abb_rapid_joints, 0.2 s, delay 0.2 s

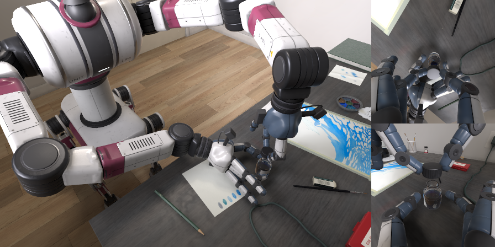R joints 112 8 79 87 -8 45 1, 789 173 769, 79 57 -23, 60 -80 9, 51, tips 0 -35 145, 23 100 131, 0 33 147, -23 101 131. L joints 142 22 73 60 108 88 -4, 792 180 837, -1 0 -100, 77 -63 -1, 23, tips 0 22 144, 23 -78 145, 0 -19 146, -23 -79 145. Torso joints 21. Camera 943 -202 1296, -56 44 -70, 65 76 -4
T_ROB_R: MoveAbsJ [112.1,8.0,78.9,86.9,-8.3,44.8,0.7], vmax, fine, tool0;
T_ROB_R: g_MoveTo 50.6;
T_ROB_R: Set_thumb [0.0,-35.1,145.1];
T_ROB_R: Set_index [23.0,100.5,131.1];
T_ROB_R: Set_middle [0.0,33.2,146.8];
T_ROB_R: Set_ring [-23.0,100.9,130.8];
T_ROB_L: MoveAbsJ [141.7,21.8,73.3,60.1,107.9,88.4,-3.5], vmax, fine, tool0;
T_ROB_L: g_MoveTo 23.1;
T_ROB_L: Set_thumb [0.0,22.1,144.4];
T_ROB_L: Set_index [23.0,-78.3,144.9];
T_ROB_L: Set_middle [0.0,-18.6,146.1];
T_ROB_L: Set_ring [-23.0,-78.8,144.8];
Set_torso [21.4];

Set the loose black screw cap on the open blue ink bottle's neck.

T_ROB_R: MoveAbsJ [112.1,8.0,78.8,87.2,-8.3,45.1,0.7], vmax, fine, tool0;
T_ROB_R: g_MoveTo 45.0;
T_ROB_R: Set_thumb [0.0,-31.1,145.1];
T_ROB_R: Set_index [23.0,103.3,128.4];
T_ROB_R: Set_middle [0.0,28.2,146.8];
T_ROB_R: Set_ring [-23.0,103.2,128.5];
T_ROB_L: MoveAbsJ [141.6,21.8,73.2,60.1,107.7,88.0,-3.4], vmax, fine, tool0;
T_ROB_L: g_MoveTo 8.2;
T_ROB_L: Set_thumb [0.0,7.9,139.4];
T_ROB_L: Set_index [23.0,-78.0,144.8];
T_ROB_L: Set_middle [0.0,2.8,137.5];
T_ROB_L: Set_ring [-23.0,-77.5,145.5];
